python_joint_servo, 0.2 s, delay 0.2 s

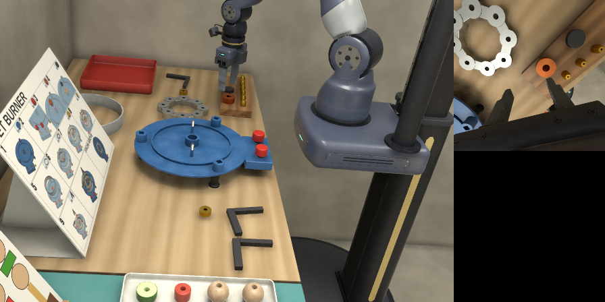R joints 35 36 108 1 36 -4, 358 -204 103, 0 1 -100, -53 -85 -1, 60. Torso joints 550. Base. Camera 486 1201 701, -9 -86 -51, -99 4 11
arm.servo_j([0.608, 0.629, 1.891, 0.019, 0.625, -0.062])
arm.gripper.move(0.060)
torso.move(0.550)
base.move(0.000, 0.000, 0.000)

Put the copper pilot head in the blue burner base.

arm.servo_j([0.717, 0.696, 1.837, 0.011, 0.609, -0.205])
